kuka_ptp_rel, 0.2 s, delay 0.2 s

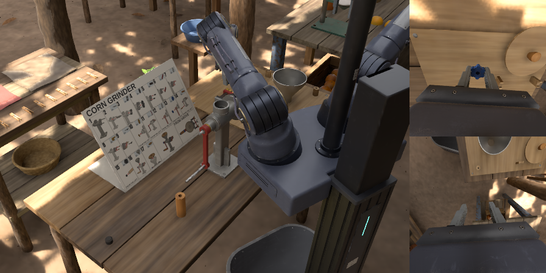R joints 78 40 95 85 120 -100 -100, 409 -443 1150, 0 0 -100, 94 33 0, 52. L joints -12 78 19 55 -41 58 59, 596 -48 875, 4 -8 -100, 30 -95 8, 30. Torso joints 598. Base. Camera -682 829 1856, 66 -39 -64, -52 -86 -1

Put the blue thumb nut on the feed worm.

R: PTP_REL {A1 -0.04, A2 -0.02, A3 -0.01, A4 -0.14, A5 0.02, A6 -0.08, A7 -0.08}
L: PTP_REL {A1 7.99, A2 -8.83, A3 2.06, A4 13.31, A5 2.02, A6 -8.99, A7 7.65}
L: GRIP(0.1)
